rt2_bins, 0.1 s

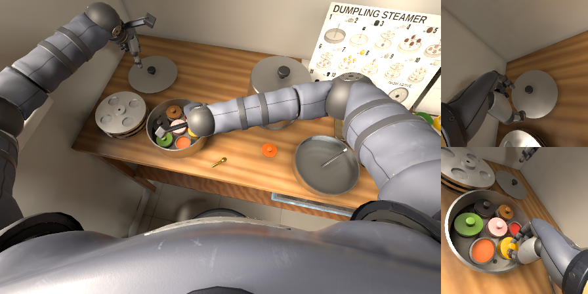R 451 73 923, 1 0 -100, 96 28 1, 5, tips 15 31 124, 16 58 125, 6 45 63, -10 42 56, -22 42 51. L 687 260 1014, 0 0 -100, -98 -18 0, 39, tips 15 -10 124, 15 -84 125, 6 -43 74, -10 -40 66, -21 -39 59. Base. Head -2 66. Camera 107 -3 1519, 41 -1 -91, -4 -100 0

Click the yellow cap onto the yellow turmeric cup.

0 128 128 128 128 128 128 255 128 128 128 128 128 128 128 128 128 128 128 128 128 128 128 129 128 128 128 127 128 152 128 128 128 128 128 128 128 128 128 128 128 128 128 128 128 128 128 128 128 128
